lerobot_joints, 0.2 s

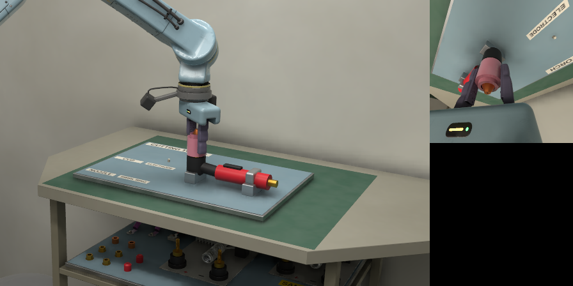R joints 31 40 -19 86 -3 65 -36, 480 -389 88, 0 0 -100, 59 81 0, 37. Torso joints 493. Camera -591 -971 443, 86 43 -28, 46 -89 4
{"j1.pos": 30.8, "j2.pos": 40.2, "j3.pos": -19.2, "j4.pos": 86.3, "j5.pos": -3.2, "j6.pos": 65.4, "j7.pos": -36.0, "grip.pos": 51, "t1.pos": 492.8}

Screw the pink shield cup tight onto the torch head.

{"j1.pos": 26.9, "j2.pos": 42.3, "j3.pos": -26.5, "j4.pos": 84.8, "j5.pos": 2.7, "j6.pos": 67.2, "j7.pos": -13.5, "grip.pos": 40, "t1.pos": 492.8}
